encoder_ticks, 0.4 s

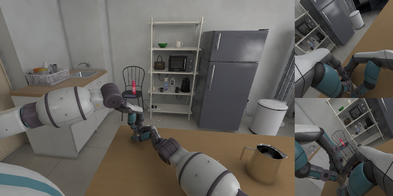R joints 94 -13 -91 71 -135 16 -84, 552 610 31, -45 80 -39, 87 49 0, 24, tips 23 33 154, 30 77 154, 6 79 153. L joints -24 72 57 120 -118 64 -147, 547 610 83, 1 1 -100, -97 -26 -1, 4, tips 34 -48 151, 30 -76 155, 5 -70 152. Torso joints 394. Camera 206 72 531, 57 72 -40, 79 -62 0
3119,1896,1008,2856,509,2225,1093,24,23,33,154,30,77,154,6,79,153,1774,2866,2698,3414,704,2777,374,4,34,-48,151,30,-76,155,5,-70,152,394

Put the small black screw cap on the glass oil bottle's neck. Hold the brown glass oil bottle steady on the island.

3131,1896,994,2852,531,2211,1090,7,22,66,141,29,60,148,6,69,150,1773,2863,2699,3397,751,2753,293,0,14,-69,141,29,-51,145,6,-65,150,394
